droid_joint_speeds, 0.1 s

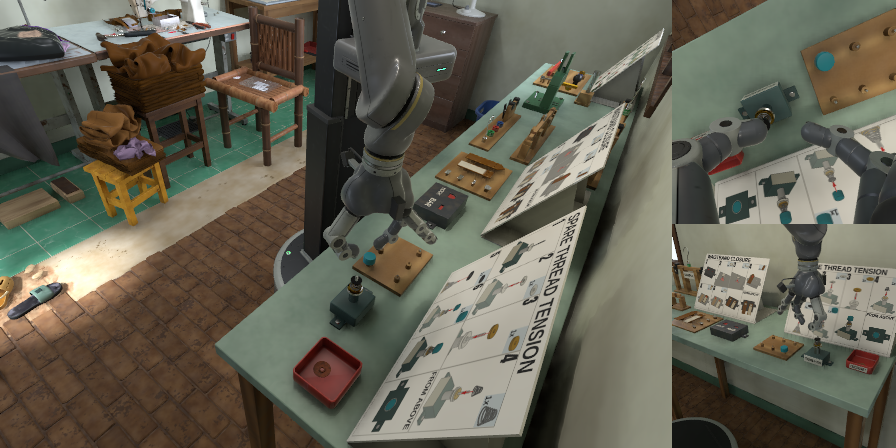R joints 67 48 33 98 -49 53 -112, 474 -386 130, -2 0 -100, 15 99 0, 32, tips 0 -28 162, 30 123 159, 0 27 165, -30 121 160. Torso joints 866. Camera 825 -748 603, -59 48 -65, 58 81 8

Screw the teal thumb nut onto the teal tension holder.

[0.00, 0.00, 0.00, 0.00, 0.00, 0.00, 0.00, 0.18, 0.000, -0.185, 0.006, 0.000, -0.068, 0.041, 0.000, 0.165, 0.005, 0.000, -0.104, 0.057, 0.000]
